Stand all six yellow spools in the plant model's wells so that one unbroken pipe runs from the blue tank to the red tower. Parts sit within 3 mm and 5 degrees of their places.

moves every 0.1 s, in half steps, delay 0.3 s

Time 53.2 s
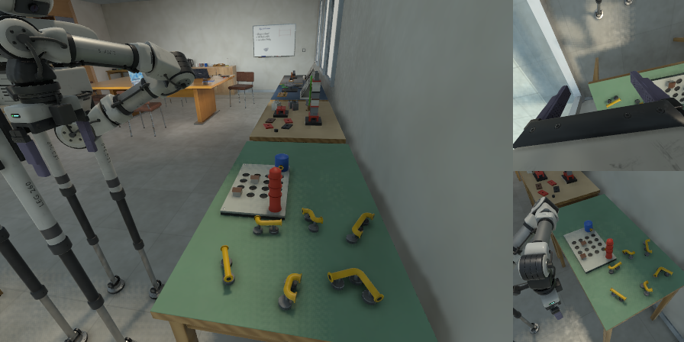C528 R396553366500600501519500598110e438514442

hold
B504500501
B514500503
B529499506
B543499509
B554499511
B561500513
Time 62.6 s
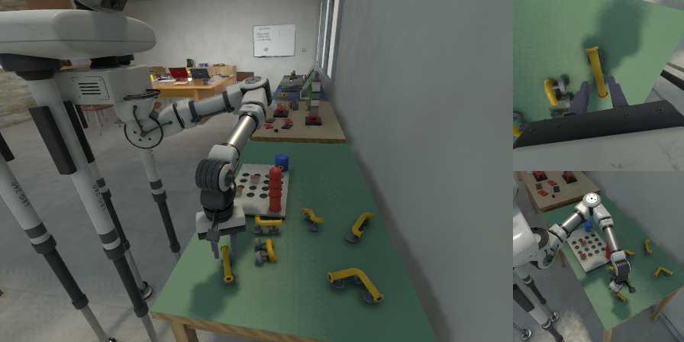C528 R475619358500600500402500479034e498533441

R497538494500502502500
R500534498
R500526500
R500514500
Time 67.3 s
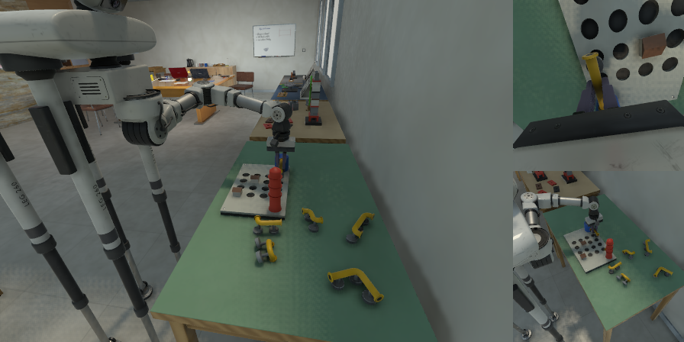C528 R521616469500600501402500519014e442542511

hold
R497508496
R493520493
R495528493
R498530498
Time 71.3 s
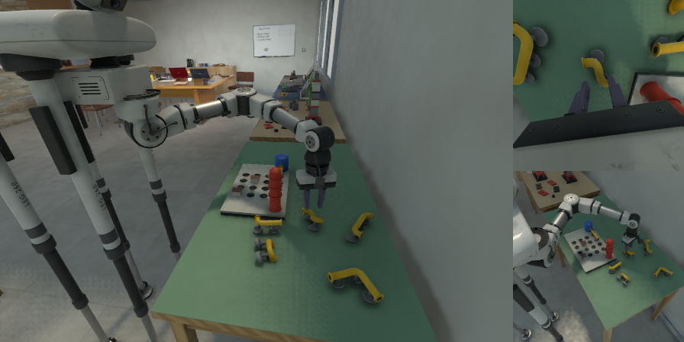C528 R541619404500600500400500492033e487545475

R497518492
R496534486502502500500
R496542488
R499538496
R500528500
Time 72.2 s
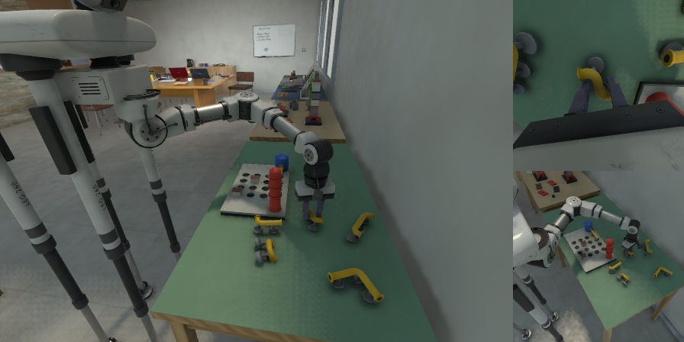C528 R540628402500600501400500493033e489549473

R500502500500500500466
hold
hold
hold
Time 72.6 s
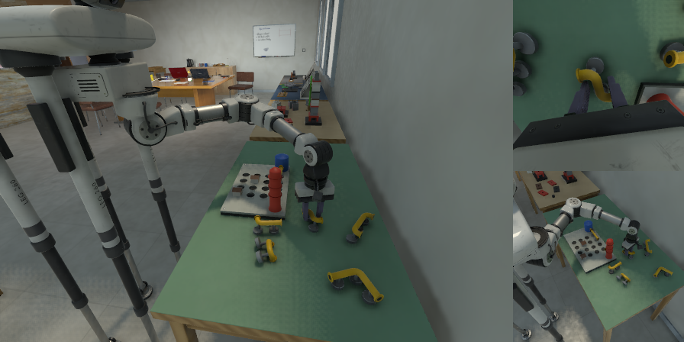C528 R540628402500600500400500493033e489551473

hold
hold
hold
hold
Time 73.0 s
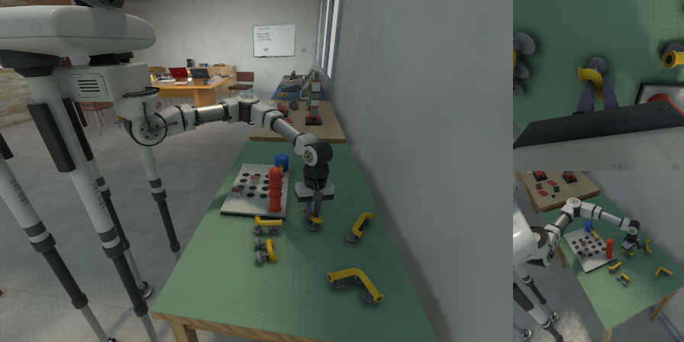C528 R540628401500600500400500493015e489551473

R500474502
R499446508500502500500
R497430533500504500500
R491434564500506500500
R491450590500508500500
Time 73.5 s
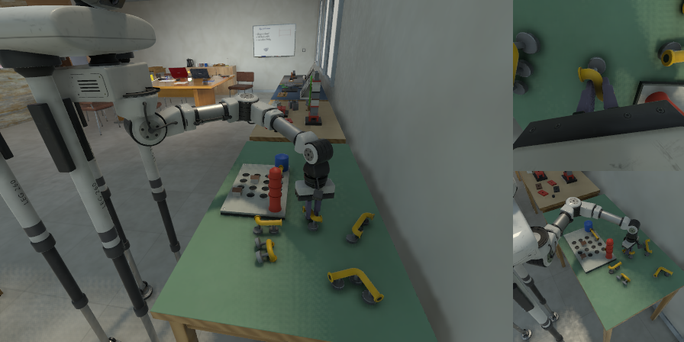C528 R540623402500600500400500493015e488549474

R489468605500508500500
R485484609500506502500
R477490608500506502500
R460492603500508500500
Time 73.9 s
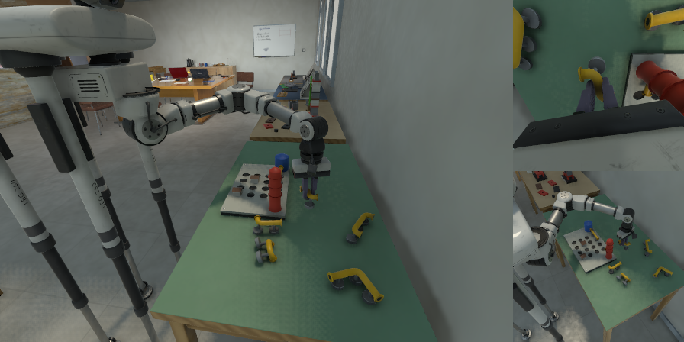C528 R539613419501600500400501498015e479543486

R440492591502508500500
R419492570502506500500
R404492550500506502500
R395494529500508502500
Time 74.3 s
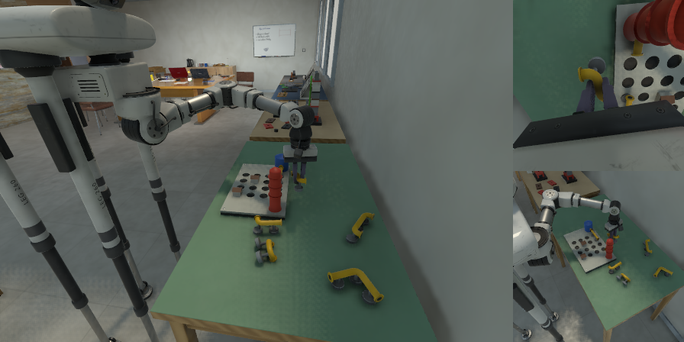C528 R531611439501600500400501503015e464541500

R389496514500508502500
R388500506500506502500e420496532
R391508503500506502500e419502530
R411524501500506502500
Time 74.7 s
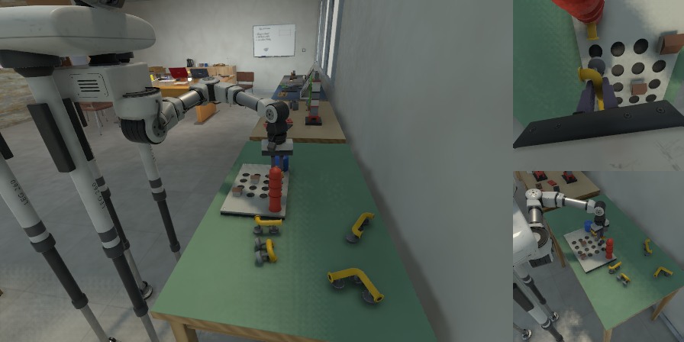C528 R513609446501600500400501508015e450539507

R435536499
R467536499500502500500
R488530502
R500520500
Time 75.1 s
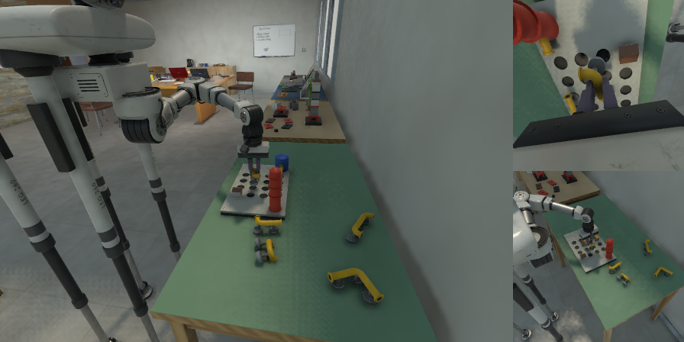C528 R491613447500600500401500512015e432539514

R502510500
R500504500
hold
R500500500
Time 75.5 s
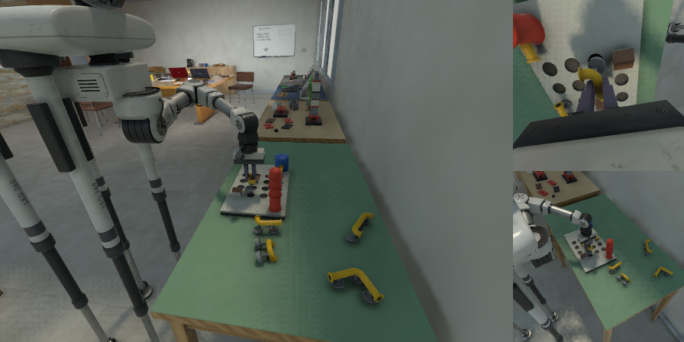C528 R490618447501600500401500513015e432541514

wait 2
R502504500
R504508499
R502518500
R500526500
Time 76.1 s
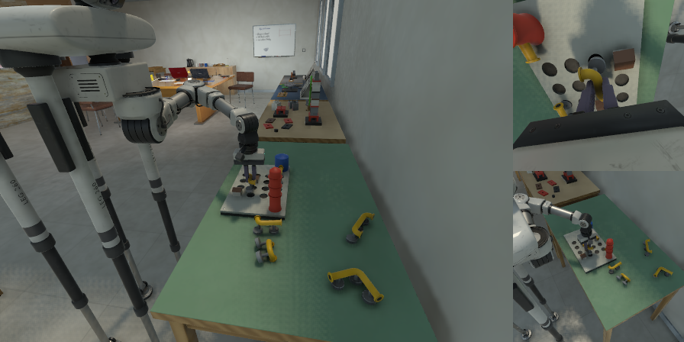C528 R490618447501600500401501513015e432541514

R500528500
R500522500
R500516500
R500510500
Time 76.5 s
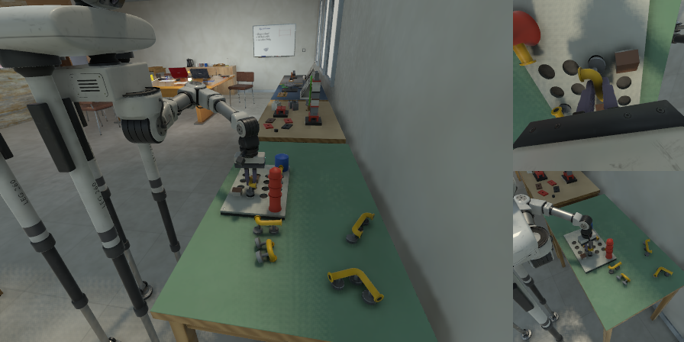C528 R490622447500600500401500513015e433543514

hold
hold
R500502500500500502512
hold
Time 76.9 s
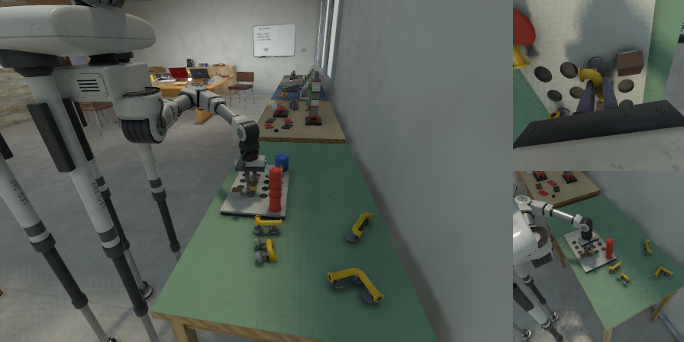C528 R490625447501600500401501513015e433545514

hold
hold
hold
hold
R500486500
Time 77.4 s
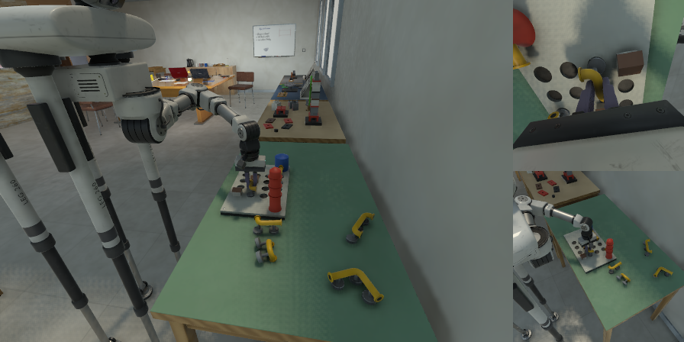C528 R490625447500600500401500513023e433545514

R500460500
R494438487500514502500
R481428462501536506500
R469440436503554510507
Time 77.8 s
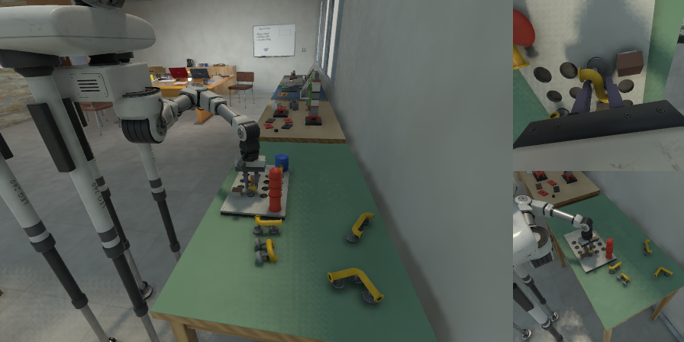C528 R490624447500600500401500513027e434545514

R462464417506560511500e581482470
R460488405506560511500
R462502400506560511500
R471506399508560511500
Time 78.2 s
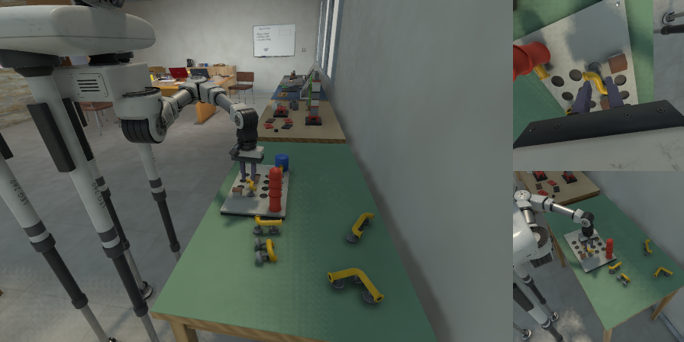C528 R486610438496600502408495539027e442536510

R489508396507560509500
R516508401509560507500
R544508409509560507500
R565506420509560505500
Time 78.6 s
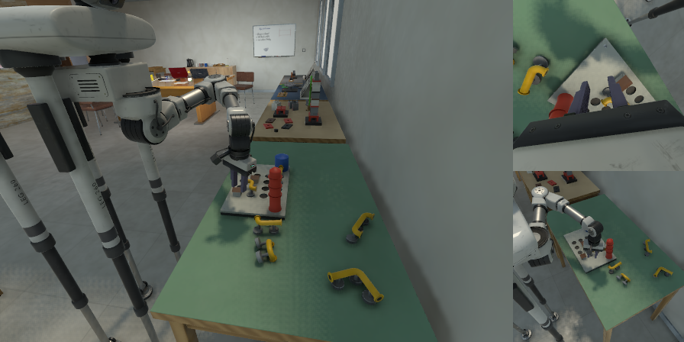C528 R479610418491599511433486573034e468536495

R581506432509560505500
R583510446510556503500
R573514457508548501500
R551520475506532499500
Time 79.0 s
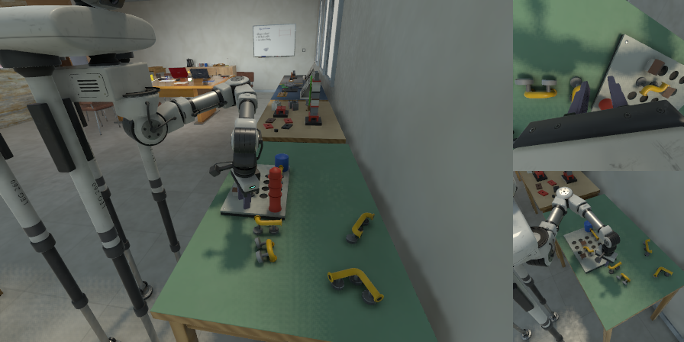C528 R487612401492598520465479591034e484536478

R525526494502516498500
R507526505
R501518506
hold
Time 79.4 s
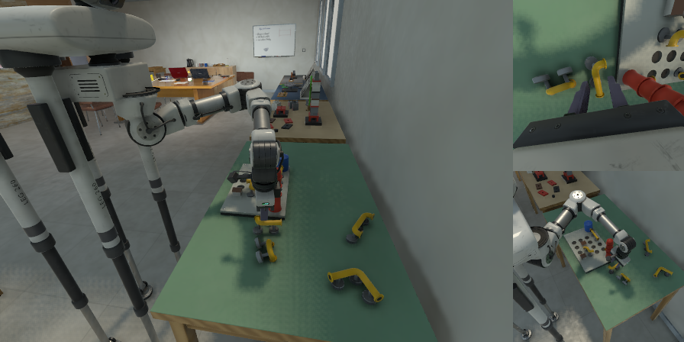C528 R501615392498596527498473596034e493538464

R500502502
hold
hold
hold
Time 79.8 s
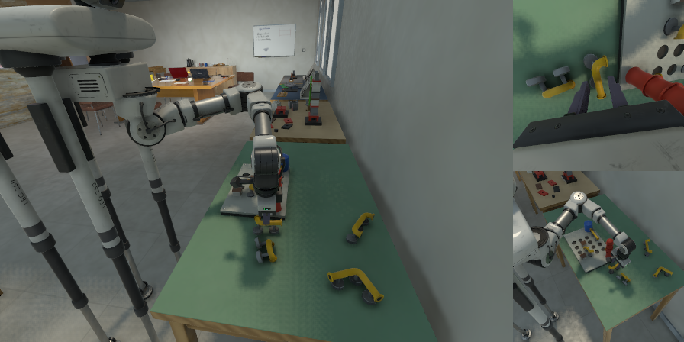C528 R502618393500596527500473596034e493539464

R498516500502502500500
R499534504
R499542506500502500500
R501538510
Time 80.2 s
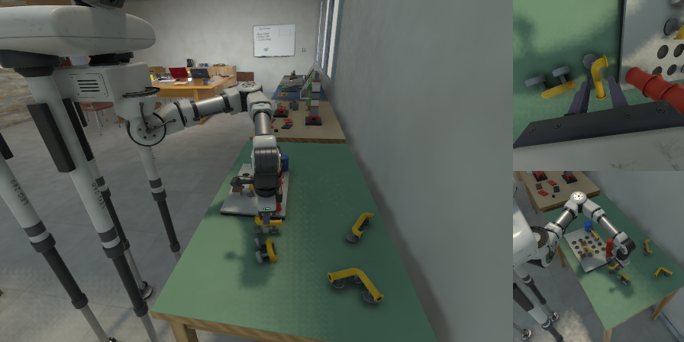C528 R502619393500596527500473596034e493539464

R499526508
R499516504
hold
R500502500
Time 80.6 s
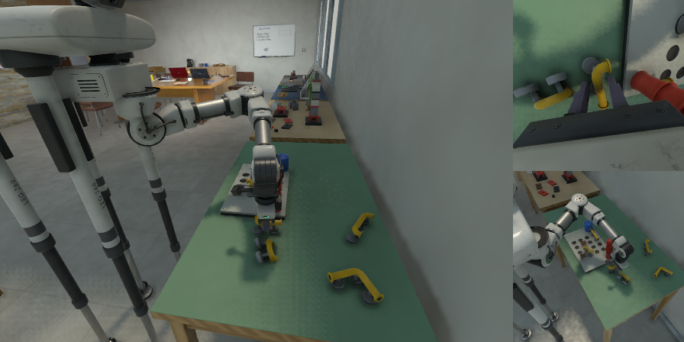C528 R502627395500596528501472596034e493543465

hold
R500500500500500500466
R500500500
hold
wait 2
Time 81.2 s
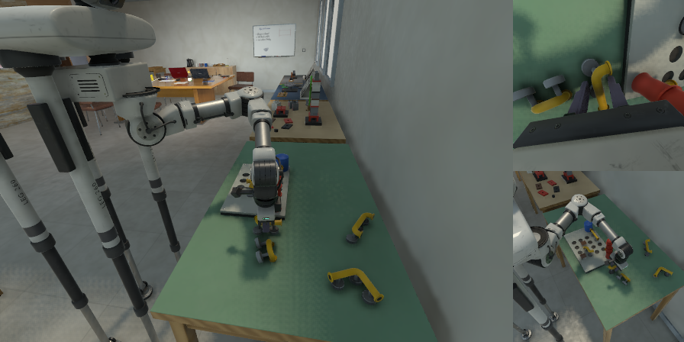C528 R502628395500596528501472596034e493544465

hold
hold
hold
R500476500500496500500
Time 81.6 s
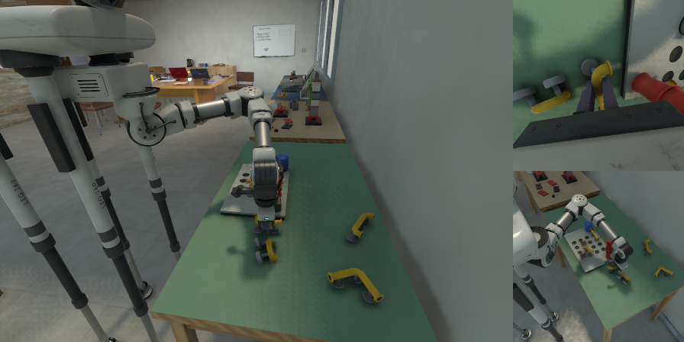C528 R502628395500596528501472596014e493544465

R498450500500488500500e495480505
R496430501500464500500e492474511
R492424501500440500500e490474514
R492418503500426500500
R489420506500424502500
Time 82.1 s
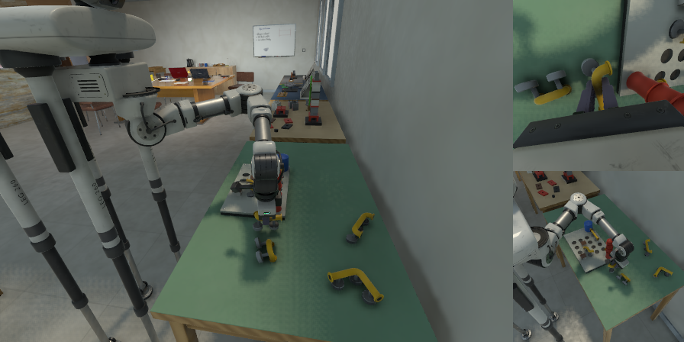C528 R502621395499596528495472596014e493542465

R485420508500424502500
R481422511500426502500
R478424515500426500500
R475428520500424500500
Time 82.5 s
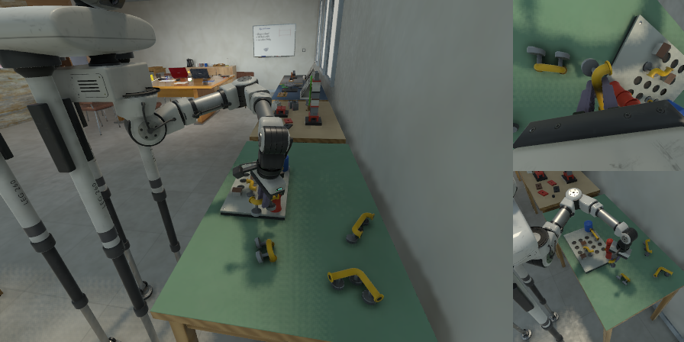C528 R500605396485596523448472581014e490535469

R467434527498424502500
R460444534498424502500
R453458541500424502500
R448472548500426502500e424500575
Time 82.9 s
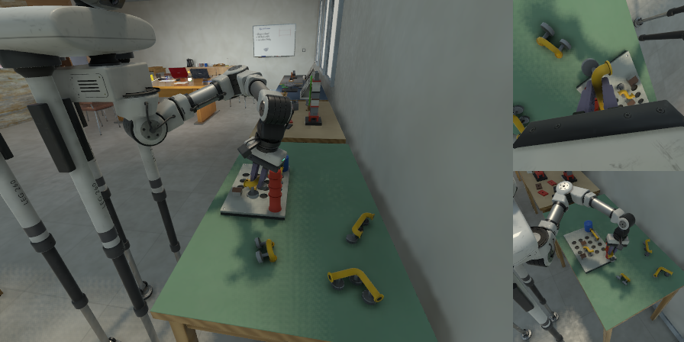C528 R495589399476596513414473543014e483527476

R449482556500426500500e413512581
R456490561500424500500
R471492567500424502500
R489492568500424502500
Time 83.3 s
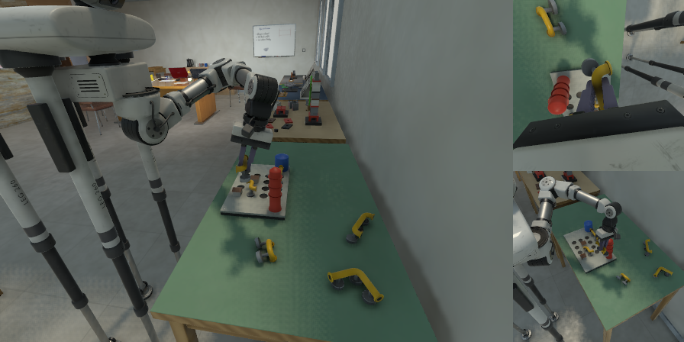C528 R484581410473596496405473486014e464522495

R521490564500426500500
R546492556500426500500e435504525
R565496545500426500500e466518517
R574502536500426500500e481510511
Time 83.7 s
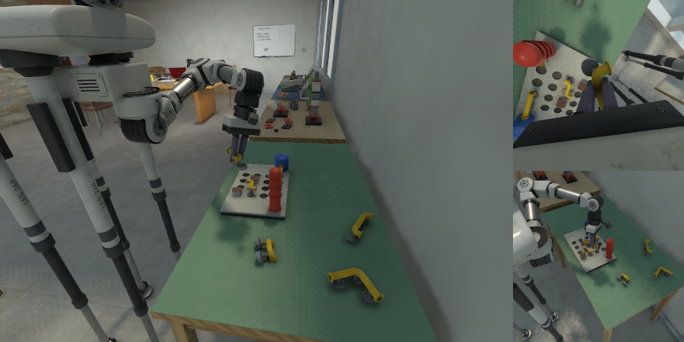C528 R482579423479596482426472439014e441520506

R575516532500430500500
R571538528500438500500
R562568525500462498500
R551592521502486498500
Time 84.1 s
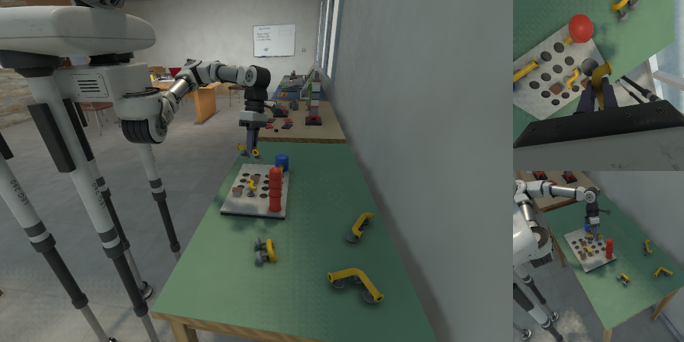C528 R496580431490596474467472410014e436522508

R534606513
R521610509
R511598505
R504582501
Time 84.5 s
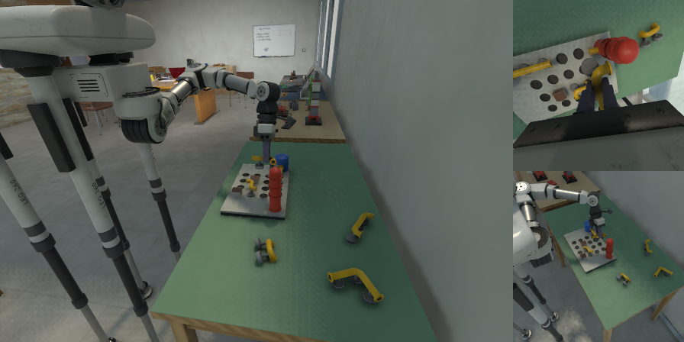C528 R506597436494596473483472405014e441528509

R502558500
R500538500
R500518500
R500508500
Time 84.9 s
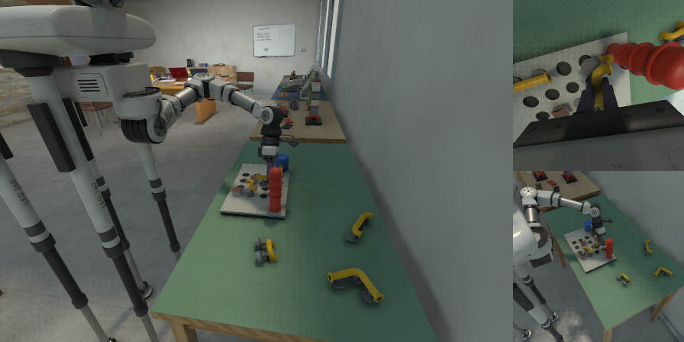C528 R508614436495596473482473406014e444536509

R500504500
hold
hold
hold
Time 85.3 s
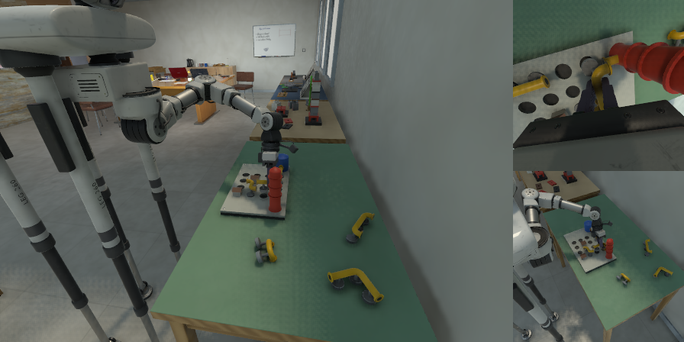C528 R508617436495596473482473406014e445537509

R500506502500498500500
R500514502
R500524502
R500530500
R500528500
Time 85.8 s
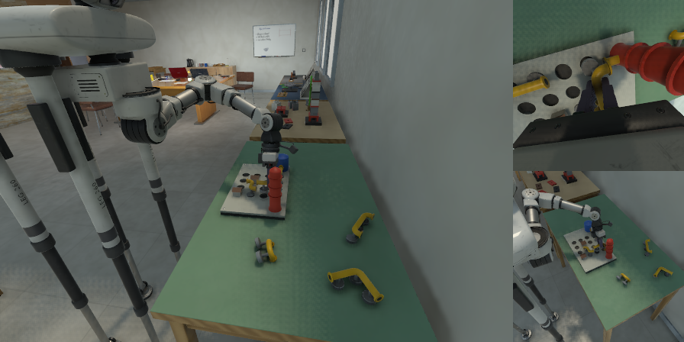C528 R508618436495596473482473405014e445537509

R500522500
R500514500
R500510500
hold
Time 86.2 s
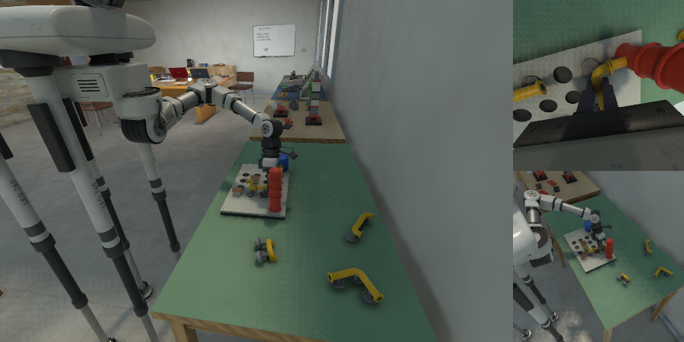C528 R508624436495596473482472406014e446541509

hold
R500502500500500500512
hold
hold
hold
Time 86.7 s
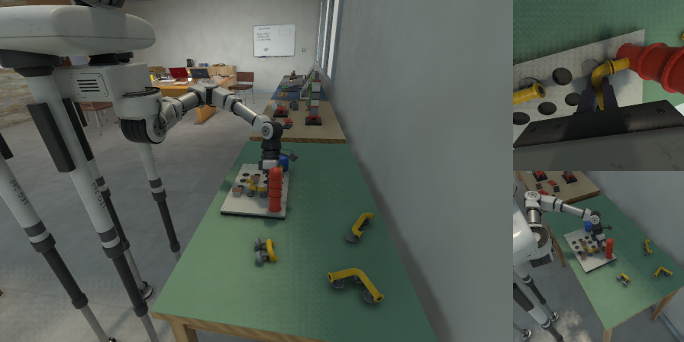C528 R508625436495596473483472405014e446541509

hold
hold
R501486504
R502462512
R498434516502498500500
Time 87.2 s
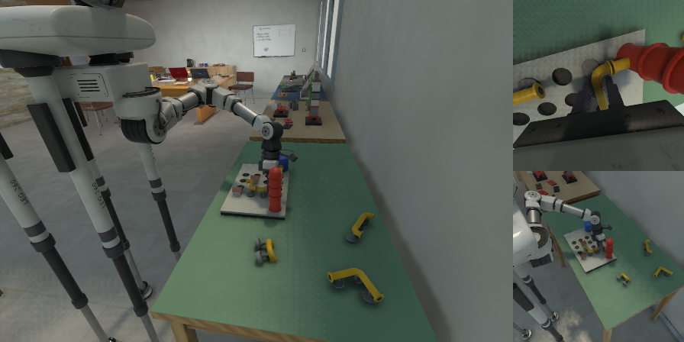C528 R508625436495596473483472405026e446541509

R492410517508496499500
R475406506512492498507
R451418485514492498500
R430444461514492498500e477460495
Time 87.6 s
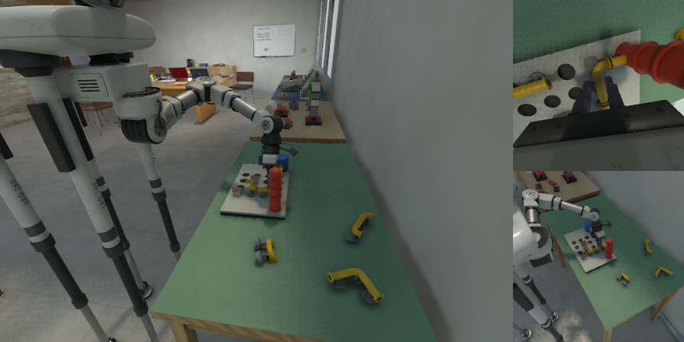C528 R508616439495596474483474405026e442534510

R423466442514492498500e497482494
R433480427514490500500e531500490
R455484411514492500500e574498469
R484486401514492500500e606490449
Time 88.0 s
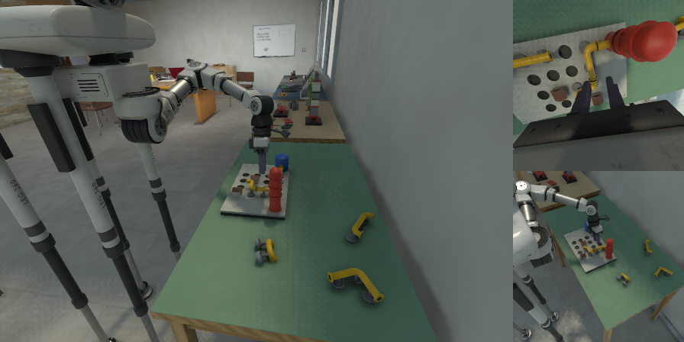C528 R497601434499599484489484402033e438524509

R514484399514492500500e628498431
R537490402512492500500e628504417
R549504406508494501500
R549530416504496499500
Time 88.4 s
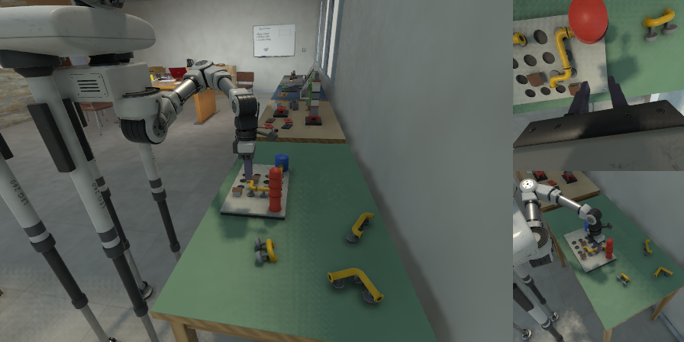C528 R490597416500600494495494400033e457522499

R541560434502498500500
R528578456
R517580477
R507566491
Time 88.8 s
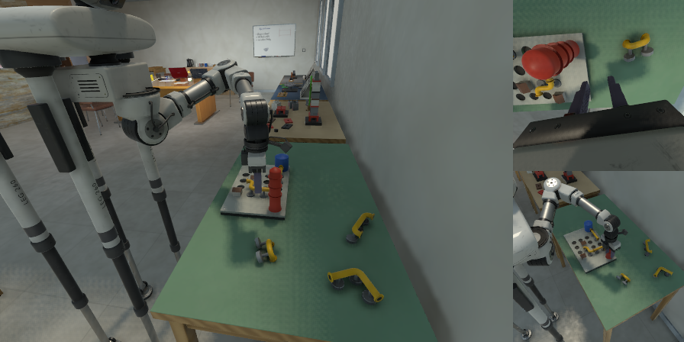C528 R499600398500600500499500400033e478525482

R502548498
R500530500
R500518502
hold
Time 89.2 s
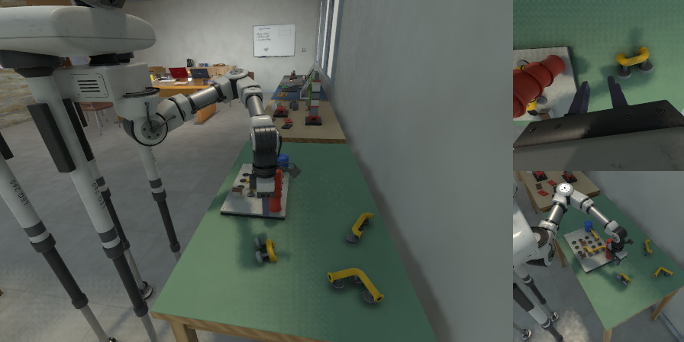C528 R502615393500600500499500400033e483531478

R500502500
hold
hold
R503502493496516499500
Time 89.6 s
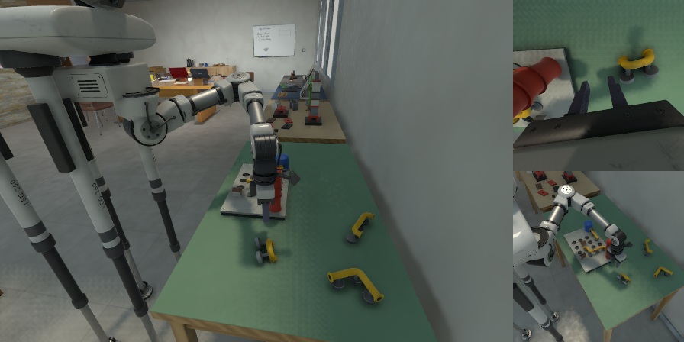C528 R502618394500600500499500400033e484533478

R504502485490534499500
R505502477486550502500
R506504473484560502500
R508504471482566505500
R506502471483568506500
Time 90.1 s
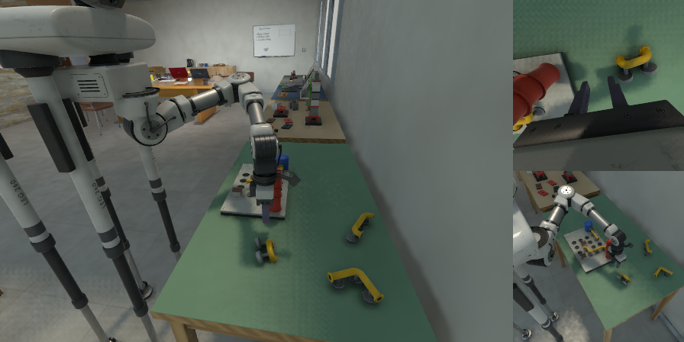C528 R503619392500600496483496402033e483535479

R504502473483568508500
R502504473485566510500
R502504473486566512500
R502502473488568514500
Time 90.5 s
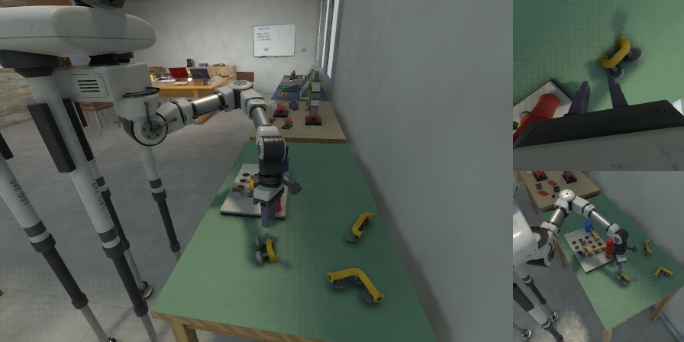C528 R504619386493599487446485417033e484541479

R503502475490568516500
R503502477492566515500
R501502482494558515500
R502502484495546511500
